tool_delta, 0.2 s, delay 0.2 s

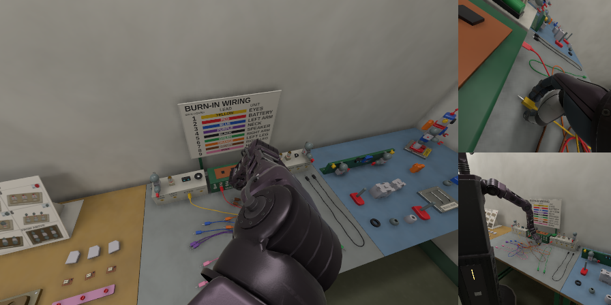R 128 782 455, 0 100 10, 100 0 -3, 26, tips 12 20 104, 20 59 105, 5 59 105, -8 34 56, -18 33 50. Base. Head -60 46. Camera 795, 0 72 69, 100 0 0

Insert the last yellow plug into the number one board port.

R500500501500501500494t500504500i500496500m500496500l500500499 E501500
